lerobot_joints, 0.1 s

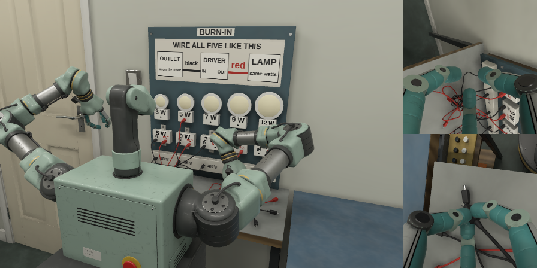R joints 111 28 -109 107 -120 139 135, 399 -218 75, -27 -47 -84, 32 78 -54, 4, tips 0 -6 142, 11 3 145, -12 3 144. L joints 138 72 -100 107 -122 113 19, 469 422 275, 55 0 -83, 77 37 51, 24, tips 0 20 146, 17 -10 147, -17 -10 147. Torso joints 197. Base. Camera -505 -367 583, 91 32 -28, 34 -94 2
{"right_j1.pos": 110.8, "right_j2.pos": 27.9, "right_j3.pos": -109.0, "right_j4.pos": 107.0, "right_j5.pos": -119.5, "right_j6.pos": 138.6, "right_j7.pos": 135.0, "right_grip.pos": 3, "right_thumb_x.pos": 0.0, "right_thumb_y.pos": -6.2, "right_thumb_z.pos": 141.6, "right_index_x.pos": 11.2, "right_index_y.pos": 3.2, "right_index_z.pos": 144.6, "right_middle_x.pos": -11.7, "right_middle_y.pos": 3.2, "right_middle_z.pos": 144.4, "left_j1.pos": 138.1, "left_j2.pos": 71.8, "left_j3.pos": -99.6, "left_j4.pos": 106.6, "left_j5.pos": -121.6, "left_j6.pos": 113.3, "left_j7.pos": 19.3, "left_grip.pos": 17, "left_thumb_x.pos": 0.0, "left_thumb_y.pos": 20.1, "left_thumb_z.pos": 146.4, "left_index_x.pos": 17.2, "left_index_y.pos": -10.0, "left_index_z.pos": 147.0, "left_middle_x.pos": -17.3, "left_middle_y.pos": -10.3, "left_middle_z.pos": 146.9, "t1.pos": 197.0, "forward.pos": 0.0, "left.pos": 0.0, "turn_left.pos": 0.0}

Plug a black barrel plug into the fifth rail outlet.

{"right_j1.pos": 113.0, "right_j2.pos": 33.1, "right_j3.pos": -105.2, "right_j4.pos": 111.2, "right_j5.pos": -121.6, "right_j6.pos": 128.9, "right_j7.pos": 124.2, "right_grip.pos": 1, "right_thumb_x.pos": 0.0, "right_thumb_y.pos": -0.3, "right_thumb_z.pos": 138.5, "right_index_x.pos": -12.7, "right_index_y.pos": -4.1, "right_index_z.pos": 128.6, "right_middle_x.pos": 12.3, "right_middle_y.pos": -3.9, "right_middle_z.pos": 128.5, "left_j1.pos": 138.1, "left_j2.pos": 71.8, "left_j3.pos": -99.6, "left_j4.pos": 106.6, "left_j5.pos": -121.6, "left_j6.pos": 113.2, "left_j7.pos": 19.3, "left_grip.pos": 17, "left_thumb_x.pos": 0.0, "left_thumb_y.pos": 20.1, "left_thumb_z.pos": 146.4, "left_index_x.pos": 17.1, "left_index_y.pos": -10.0, "left_index_z.pos": 147.2, "left_middle_x.pos": -17.3, "left_middle_y.pos": -10.3, "left_middle_z.pos": 147.1, "t1.pos": 197.0, "forward.pos": 0.0, "left.pos": 0.0, "turn_left.pos": 0.0}
